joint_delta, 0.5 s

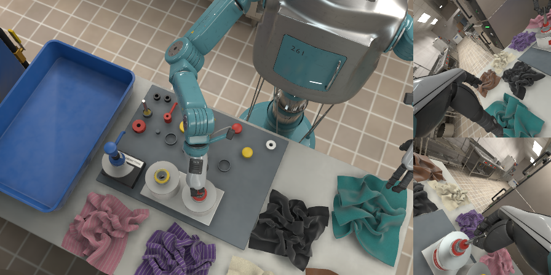R joints 70 23 -48 79 45 -80 21, 619 -144 1136, 1 0 -100, 96 30 1, 3, tips 15 36 124, 24 53 125, 6 55 126. L joints 85 80 -54 134 79 -89 52, 381 318 1244, 0 0 -100, -100 0 0, 96, tips 15 12 123, 21 -106 124, 4 -106 125. Torso joints 423. Base. Camera 868 -6 2198, -34 -16 -93, -43 90 0

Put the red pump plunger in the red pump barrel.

R481500494498486521500497t499507498i498497499m500495498
